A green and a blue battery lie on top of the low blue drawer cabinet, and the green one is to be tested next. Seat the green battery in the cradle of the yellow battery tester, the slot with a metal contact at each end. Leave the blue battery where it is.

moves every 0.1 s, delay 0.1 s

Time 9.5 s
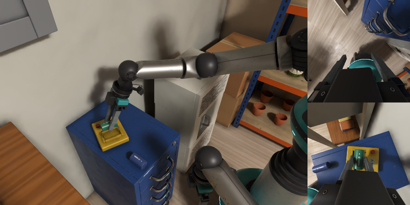C544 R456650374462591481455500589031e544600400 L533678318500600500490500599080e571622262

R502505496
R501508499
R500512500
R500514500
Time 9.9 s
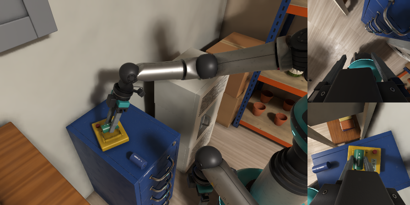C544 R457652373463591480454500589031e545601399 L533678318500600500490500599080e571622262

R501513500
R501511501
R501509501
R501509501500500499507
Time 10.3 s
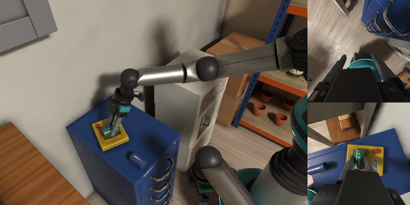C544 R457657373462590480454500589031e545603398 L533678318500600500490500599080e571622262

R500510500500500499500
R500506500
R500507500
hold
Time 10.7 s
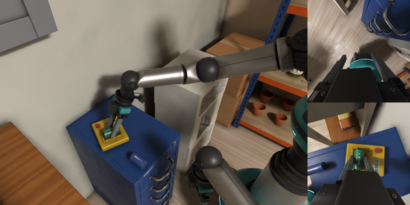C544 R457659373462590480454500589032e545603398 L534678318499600500490500599080e571622262

R500505500
R500503500
hold
hold
R500500500500500500500
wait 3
R500500500500500500510
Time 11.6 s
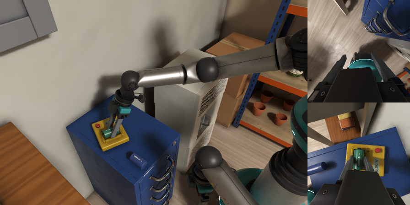C544 R457659373462591480454500589032e545603398 L533678318500600500490500599080e571622262

R500500500500500500506
hold
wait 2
R500499500
hold
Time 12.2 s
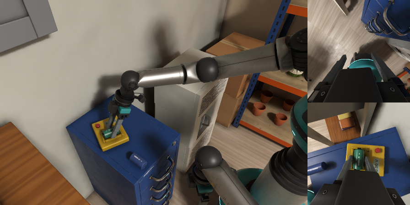C544 R457659373462591480454500589038e545603398 L533678318500600500490500599080e571622262

R500499500
hold
hold
R500490500500500500522
R501478500
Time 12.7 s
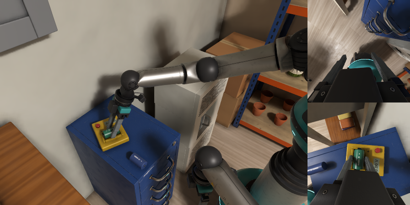C544 R457659373462591480454500589038e545603398 L533678318500600500490500599080e571622262

R502466500
R505461501
R512460500
R518462501
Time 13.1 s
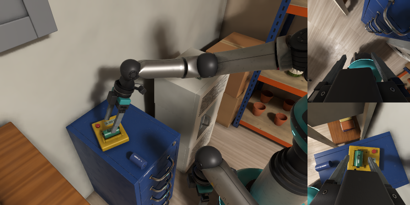C544 R458646373462590480454500589060e545600402 L533678318500600500490500599080e571622262

R518469501
R515476501
R509487500
hold
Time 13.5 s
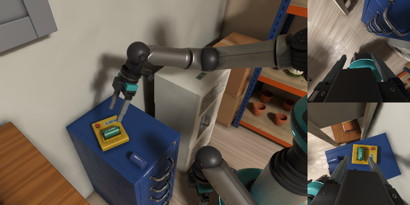C544 R465632373462590481454500589060e547599408 L533678318500600500490500599080e571622262

hold
hold
hold
hold
